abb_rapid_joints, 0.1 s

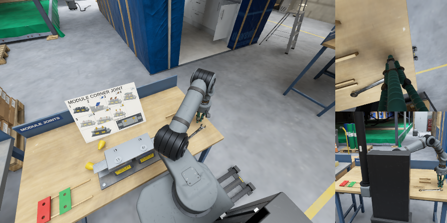R joints -2 60 64 80 -10 41 -96, 451 -370 814, 1 0 -100, 45 -90 1, 18. Torso joints 804. Base. Camera 9 132 1635, 58 -31 -76, -47 -88 0
MoveAbsJ [-1.5,59.7,63.7,80.2,-10.2,41.4,-95.7], vmax, fine, tool0;
g_MoveTo 17.5;
Set_torso [803.8];
Set_base [0.0,0.0,0.0];

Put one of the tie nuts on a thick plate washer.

MoveAbsJ [-1.4,59.6,58.9,82.1,-11.2,44.8,-96.6], vmax, fine, tool0;
g_MoveTo 10.4;
Set_base [0.0,0.2,0.0];
